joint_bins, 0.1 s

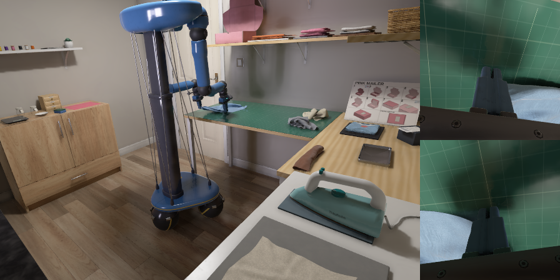R joints -15 0 93 -3 -82 -75, 465 -120 845, 19 0 -98, -98 -1 -19, 3. L joints -18 -10 105 -4 -84 -71, 400 124 857, 20 0 -98, 98 0 20, 2. Torso joints 786. Base. Camera -1194 -1401 1380, 70 62 -36, 65 -76 -6

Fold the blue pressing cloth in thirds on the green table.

126 126 127 128 124 130 16 127 126 126 130 126 129 0 128 128 128 128
